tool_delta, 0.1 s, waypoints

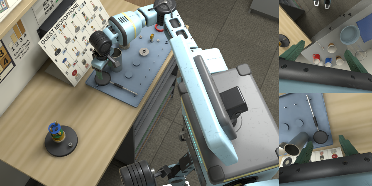R -150 1274 841, 0 100 1, -48 1 -88, 72. L -2 1010 222, 0 100 0, 24 0 -97, 110. Base. Camera 1464, 1 87 49, 100 -1 0

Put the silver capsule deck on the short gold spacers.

R514414515500500503500 L500499499500500500500 B500500500
